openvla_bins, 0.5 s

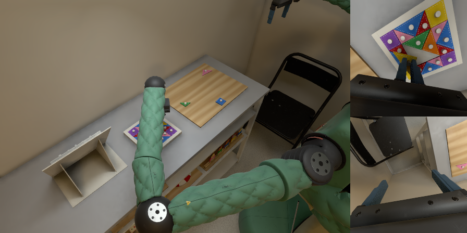R 552 -535 1275, 1 66 75, -81 44 -38, 110. L -79 18 1106, 1 66 75, -100 7 -5, 11. Camera 912, -1 -66 -75

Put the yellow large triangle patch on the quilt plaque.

128 128 128 128 128 128 255 118 147 137 129 136 135 19
